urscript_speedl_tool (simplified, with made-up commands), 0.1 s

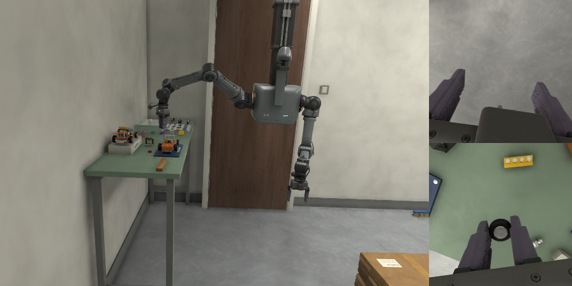R -327 380 1874, -1 100 0, -66 -1 75, 28. L 540 742 1611, 0 100 0, -100 0 3, 94. Base. Camera 1325, 1 25 97, 100 -5 0

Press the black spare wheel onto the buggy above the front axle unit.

right: speedl(in_tool([0.106, -0.215, -0.065, 0.05, -0.05, -1.07]), a=5)
right: rq_move(254)
left: speedl(in_tool([0.000, 0.000, 0.000, 0.00, 0.00, 0.00]), a=5)
left: rq_move(0)
set_base([0.000, 0.000, 0.00])
